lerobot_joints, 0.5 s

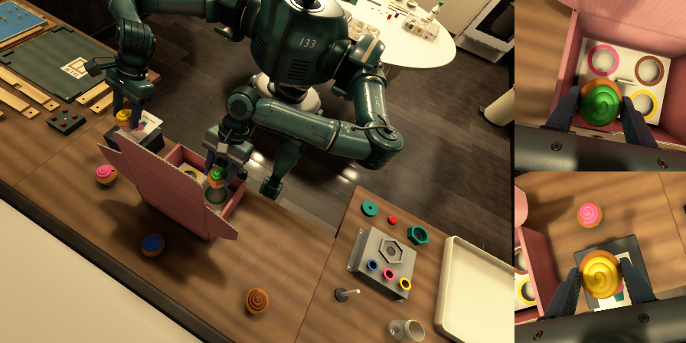R joints 88 53 -74 108 -108 90 57, 522 -241 155, 43 -3 -90, -7 -100 0, 50. L joints 98 23 -91 100 -106 86 78, 514 48 131, 42 2 -91, 2 -100 -1, 50. Torso joints 396. Base. Camera 788 222 715, -51 -14 -85, -50 85 16
{"right_j1.pos": 87.9, "right_j2.pos": 52.9, "right_j3.pos": -74.0, "right_j4.pos": 108.3, "right_j5.pos": -108.3, "right_j6.pos": 90.2, "right_j7.pos": 56.9, "right_grip.pos": 45, "left_j1.pos": 98.1, "left_j2.pos": 23.1, "left_j3.pos": -90.9, "left_j4.pos": 100.1, "left_j5.pos": -106.5, "left_j6.pos": 86.4, "left_j7.pos": 78.5, "left_grip.pos": 46, "t1.pos": 396.4, "forward.pos": 0.0, "left.pos": 0.0, "turn_left.pos": 0.0}

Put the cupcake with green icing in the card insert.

{"right_j1.pos": 87.9, "right_j2.pos": 52.9, "right_j3.pos": -74.0, "right_j4.pos": 108.3, "right_j5.pos": -108.3, "right_j6.pos": 90.2, "right_j7.pos": 56.9, "right_grip.pos": 44, "left_j1.pos": 91.6, "left_j2.pos": 22.8, "left_j3.pos": -95.2, "left_j4.pos": 100.5, "left_j5.pos": -113.8, "left_j6.pos": 81.4, "left_j7.pos": 81.3, "left_grip.pos": 45, "t1.pos": 396.4, "forward.pos": 0.2, "left.pos": 0.0, "turn_left.pos": 0.0}
